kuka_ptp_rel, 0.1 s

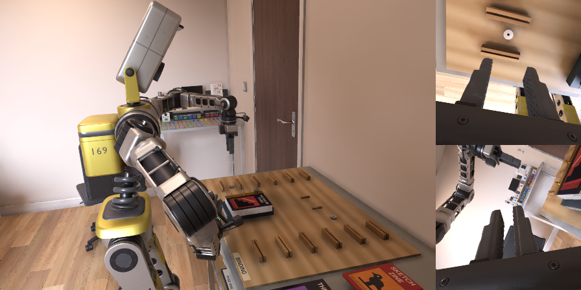R joints 59 68 -127 117 -137 -56 -129, 270 -113 148, 32 93 19, 57 -3 -82, 13. L joints 95 63 -96 110 -88 88 -133, 412 281 193, 0 0 -100, 0 -100 0, 38. Torso joints 467. Base. Camera 113 -1045 604, 17 95 -27, 98 -20 -5

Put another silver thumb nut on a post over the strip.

L: PTP_REL {A1 -1.09, A2 -0.06, A3 -0.41, A4 -0.07, A5 -0.93, A6 -1.12, A7 0.01}
